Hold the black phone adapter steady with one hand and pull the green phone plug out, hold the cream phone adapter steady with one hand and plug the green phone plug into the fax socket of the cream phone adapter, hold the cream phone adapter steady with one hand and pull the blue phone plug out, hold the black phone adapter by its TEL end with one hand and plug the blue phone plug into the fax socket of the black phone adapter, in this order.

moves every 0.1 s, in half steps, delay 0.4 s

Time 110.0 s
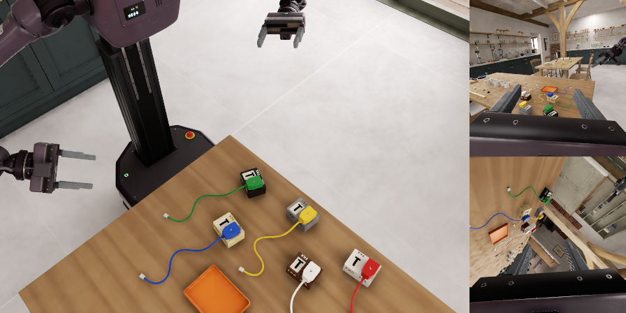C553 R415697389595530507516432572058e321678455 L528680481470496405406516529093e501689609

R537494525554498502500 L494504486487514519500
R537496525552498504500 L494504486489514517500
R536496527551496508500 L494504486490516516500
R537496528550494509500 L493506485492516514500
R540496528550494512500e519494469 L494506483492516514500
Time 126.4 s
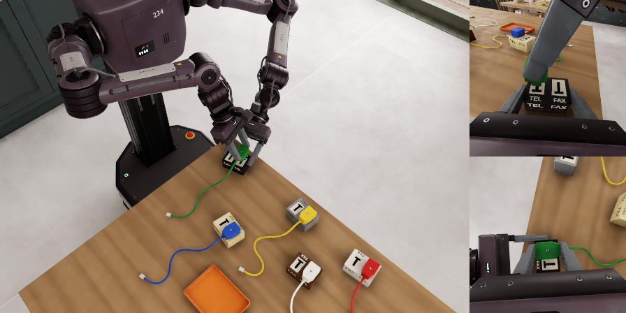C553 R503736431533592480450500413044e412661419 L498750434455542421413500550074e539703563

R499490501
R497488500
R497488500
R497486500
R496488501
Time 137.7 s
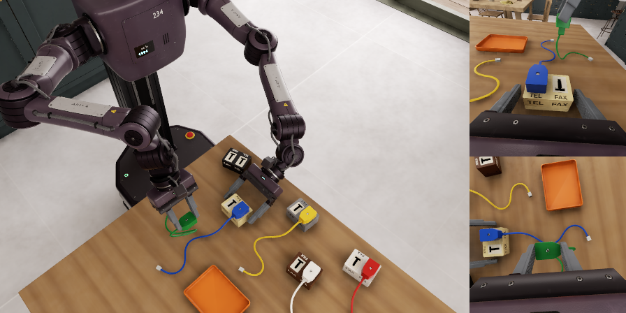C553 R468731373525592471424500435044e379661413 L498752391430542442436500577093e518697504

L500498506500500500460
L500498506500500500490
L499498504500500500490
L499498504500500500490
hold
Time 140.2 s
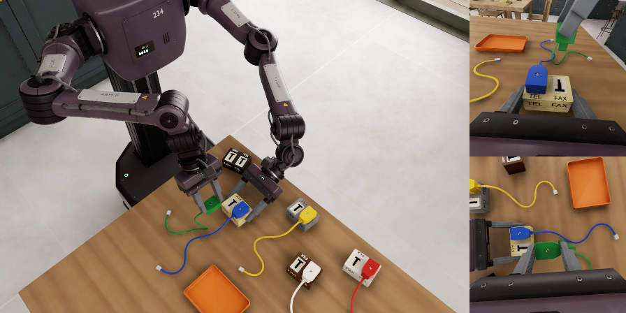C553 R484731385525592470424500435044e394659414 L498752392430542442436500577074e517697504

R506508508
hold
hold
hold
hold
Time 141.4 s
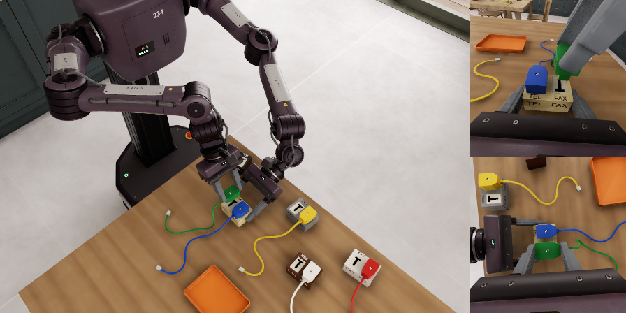C553 R495734394525592470424500435044e404660416 L498752392430542442436500577074e518697504

R504524504
R503520503
R500510503
R497508503
R499508501
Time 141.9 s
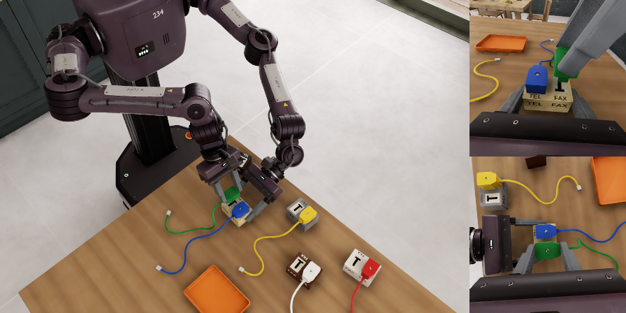C553 R495736394525592470424500435044e404660416 L498752392430542442436500577074e518697504

R499508501
R500508503
hold
hold
R499498501
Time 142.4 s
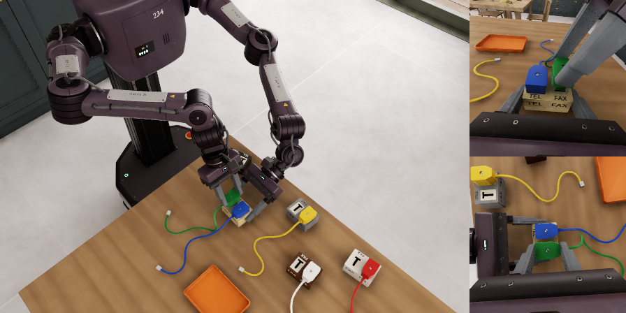C553 R495740394525592470424500435044e405662416 L498752392430542442436500577074e518697504

hold
R499500501
R499508501
R499516501
R499520501
R499522501
R499520501
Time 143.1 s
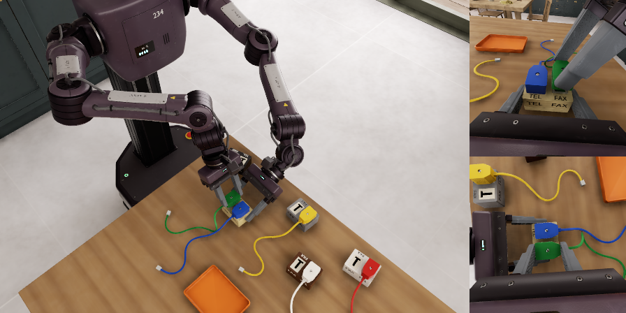C553 R495741394525592471424500435044e405663416 L498752392430542442436500577074e518697504

R499524501500498500500
hold
hold
R499506501
R499498501
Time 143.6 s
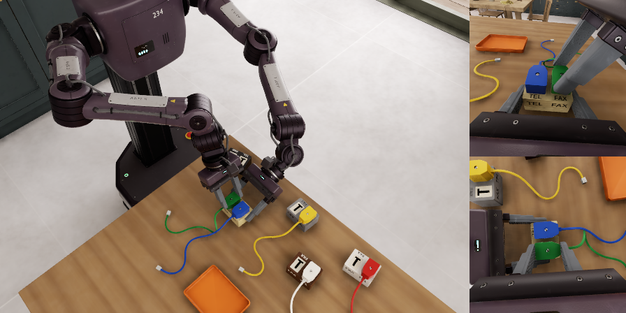C553 R495744394525592470424500435044e405665416 L498752392431542442436500577074e517697504

R499496501 L497498503500500500500
hold
hold
L497498506
hold
hold
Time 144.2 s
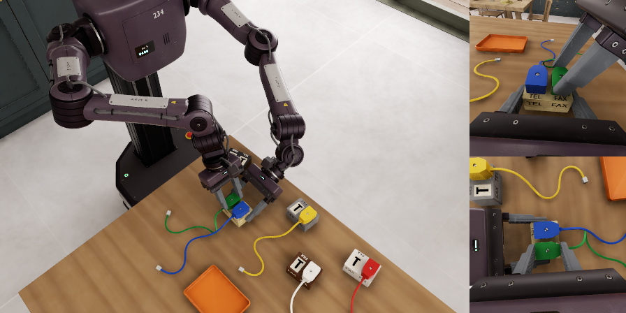C553 R495744394525592470424500435044e405665416 L498752392431542442436500577074e518697504

R499496501500500500514
hold
hold
hold
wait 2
R501498501
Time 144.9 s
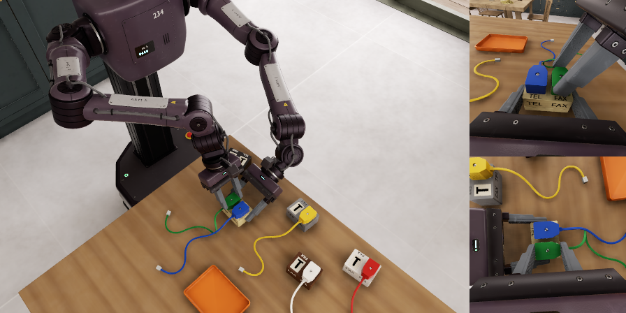C553 R495744394525592471424500435044e405665416 L498752392431542442436500577074e518697504

R504490496e514492506
R511482489
R521486476500502500500
R527500467
R520510477
R507514493
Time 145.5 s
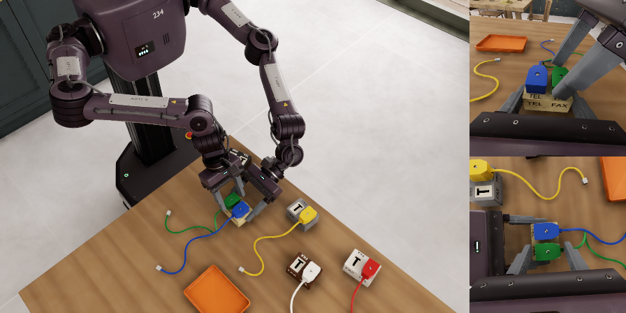C553 R496743393525592471424500435058e406664416 L498752392431542442436500577074e518697504

R500508500
hold
hold
R499498504499500499460
R499498504500500500460
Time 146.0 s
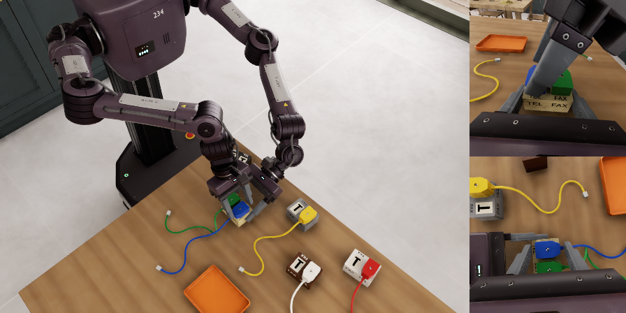C553 R501743387525592471424500435058e411665418 L498752392431542442436500577074e518697504

R499498501500500500460
hold
R499500501500500500460
R497500503500500500490
R497500503500500500490
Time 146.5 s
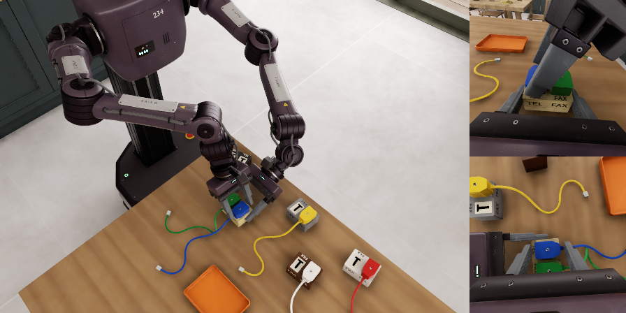C553 R501744387525592470424500435058e411665418 L498752392431542442436500577074e518697504

R499500501500500500490
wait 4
R499498501 L499502504
L499504504
R499494501 L499506504
R499490501 L499508504
R499484501
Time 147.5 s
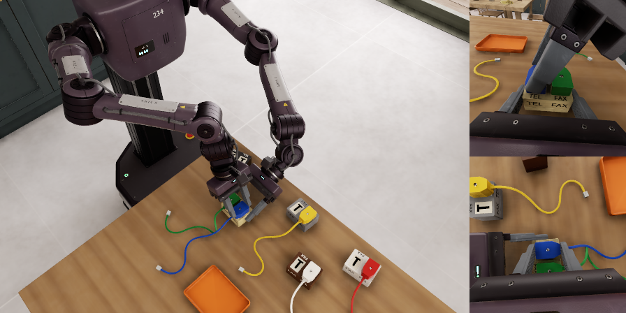C553 R501744387525592470424500435044e411665418 L497752392431542442436500577074e518697504

R500478503
R500472503 L500506506
R499470504 L499504507
R499474504 L497500506
R499478501
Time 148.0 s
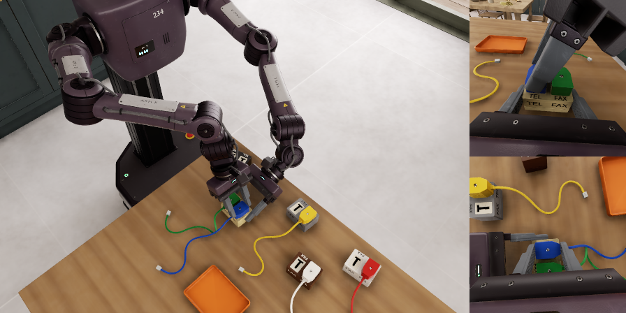C553 R501743387525592470424500435044e411665418 L497752391430541442436501577074e517697504

R499484501 L499498504
hold
hold
hold
R497486503
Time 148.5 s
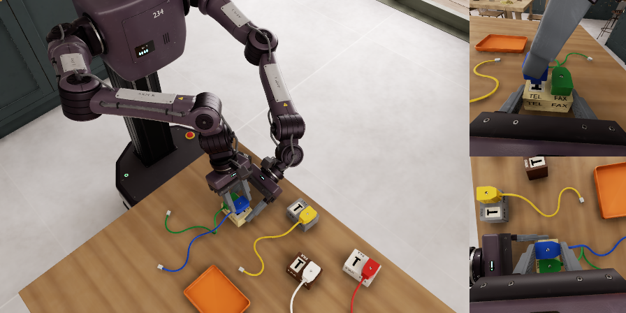C553 R501736387525592470424500435044e411662418 L497752392431542442436500577074e518697504

R499472501
R500466503e509482508 L496498499
R499470504 L491496492
R497480503 L486498480
L484498473
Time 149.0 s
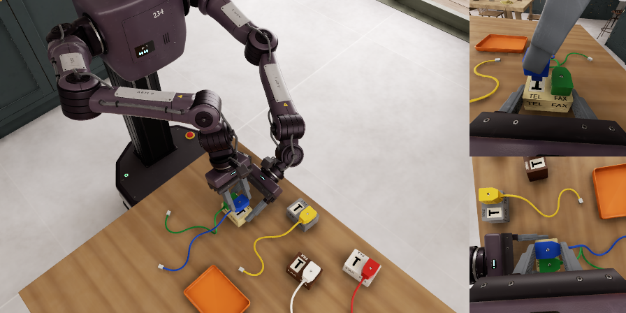C553 R501734387525592470424500435044e410661418 L498752392431542442436500577074e518697504

L487498479
L491498489e452504472
L494498500e467504482
Le483504492
R500498503 L496498507
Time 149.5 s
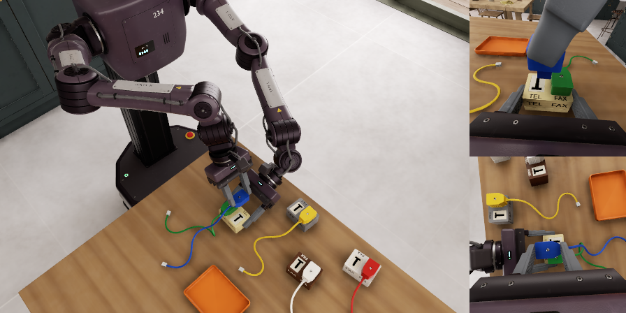C553 R501729387525592471424500435044e410658419 L495752386430542442436500577074e510696498

hold
L496498507500500500518
hold
hold
hold
hold
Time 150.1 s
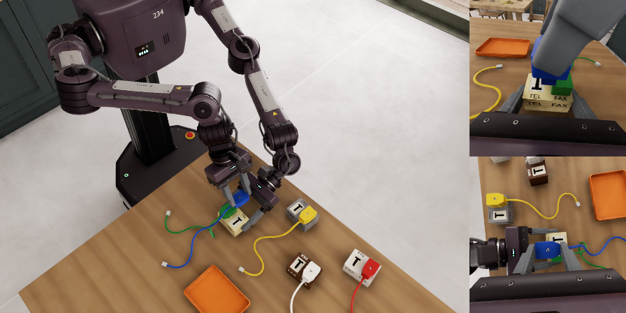C553 R501729387525592470424500435044e410658419 L495752384431542442436500577074e504696494

hold
L497494509
L502480510
L504460513
R497498503500498500500 L510440518501498501500
R494496506500494500500 L516430527504494501480
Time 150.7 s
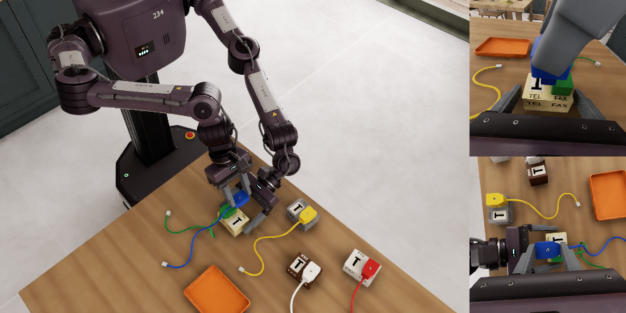C553 R501729387525592471424500435044e410658419 L495752384430542442436500577092e504696494

R485494513500482500500 L523450545516484501500
R475494520500470500500 L527476561525476503500
R471494530499464499500 L528494569533470504500
R471494541501466499500 L523502568537466502500
R472494548501474499500e466496492 L520506562537464502500
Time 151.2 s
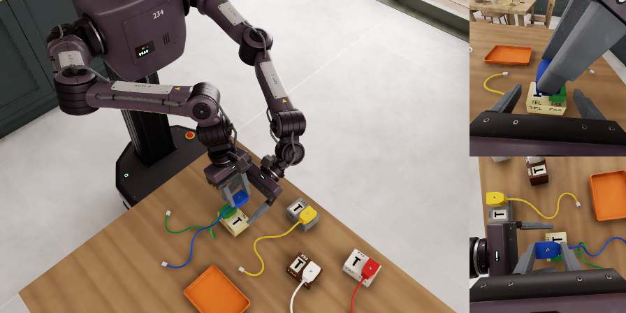C553 R500729387526592471425500434044e409658419 L498741387432543441434499575092e515692501

R478496554500484500500e479496496 L519506555538464504500
R482498558e490496499 L516502549538464504500
R486498560 L512502545538464504500
R489498562 L507500541538464504500
R491500561 L505498538537464502500
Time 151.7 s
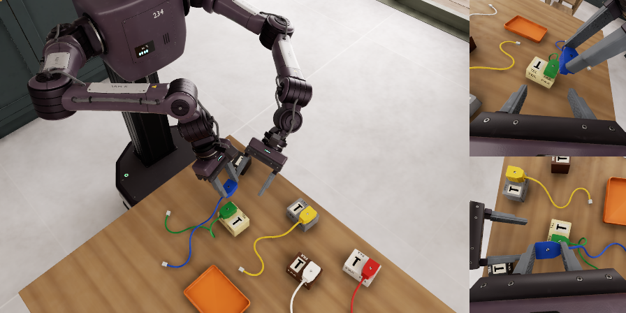C553 R493727396534592480447501415044e396657415 L506739404449560438415478548072e532697522

R495498559 L502496535537464502500
R496498558 L500496534538464504500e493460470
R498500557 L499494530538464504500e490444462
R501500554 L497492528538464504500e484442459
R502500547500498500500 L496492527538464504500e478440454
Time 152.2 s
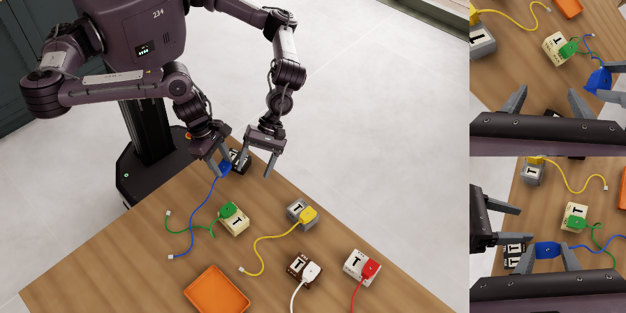C553 R490727412534592480449500414044e394656415 L509740416467580449407465505072e534694524

R503498542 L495492526540462502500e471438452
R505498538 L492490523540462502500e460432449
R506498534 L490490521538464504500e450426448
R507498527 L492488520538464504500e437424447
R509500520 L492488520537464502500e426434444
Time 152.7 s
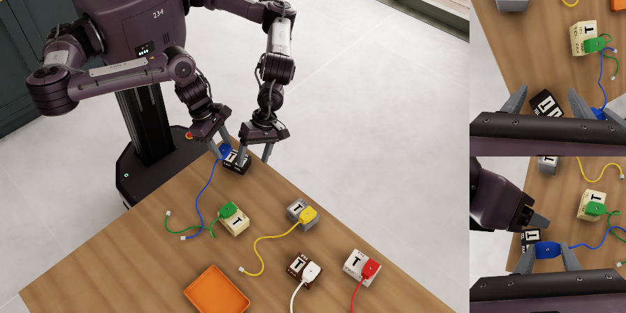C553 R490727427534592480450500414044e398655416 L509739424478593472414467460072e531680516

R507504513 L492492517535466501500e415460439
R507508510 L492498514531470503500e412478441
R506514506 L493506510518480501500e437494458
R501516504 L496512507508492500500e467510476
R501508504 L497510509504498501500e484512487
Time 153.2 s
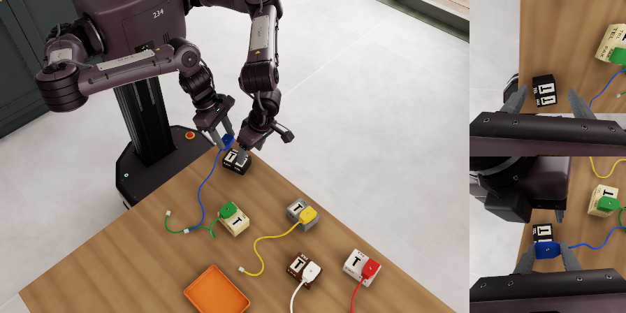C553 R492727435534592481450500413044e403654418 L507736429480598500436487424072e517661503

R500502503
hold
hold
hold
hold
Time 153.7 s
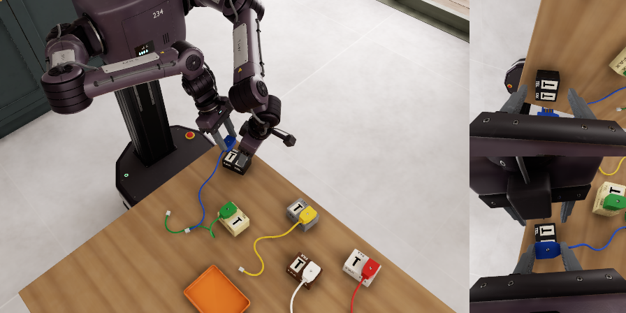C553 R493731436534592481450500413044e405656418 L506738430478597513450500414072e504658495

L497502506
hold
hold
hold
R501502501 L499510507
R503508500 L497524506
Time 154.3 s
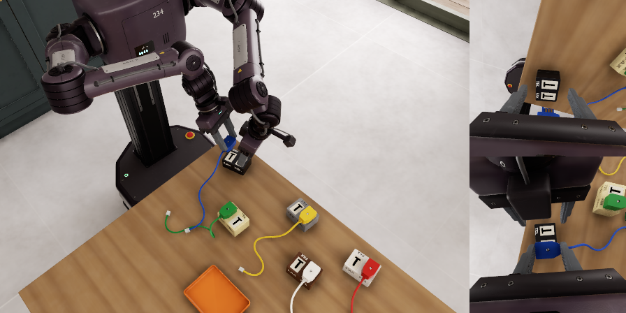C553 R493731436534592481450500413044e405656418 L506738430478597513449500414072e504658495

R504516501 L496540504e506512500
R504520501 L494550506e507510501
R503518503 L493544510
R503514503 L492534509
R501510501 L493522507
R499506501 L493512507
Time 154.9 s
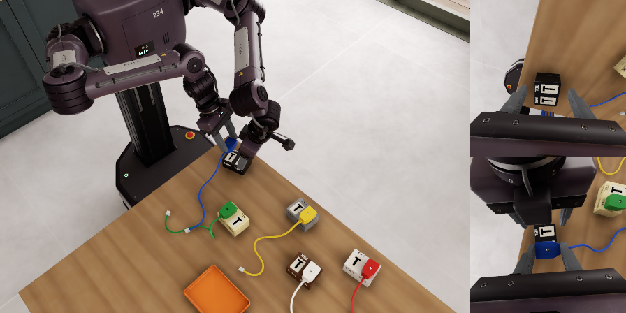C553 R494733436534592481450500413044e406657418 L506743430477597513449500414072e506660495

hold
hold
hold
L499500504500498500460
L499500504500498500460
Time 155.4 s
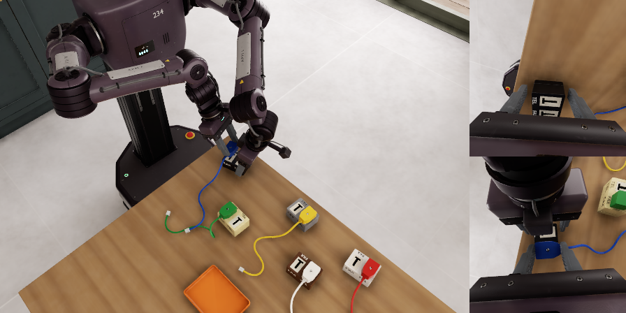C553 R495737436534592481450500413044e407659417 L504752432477596513449500414072e508663496

L499500504500500500460
hold
L497498503499500499460
L499498504499500499460
L500498503500500500490
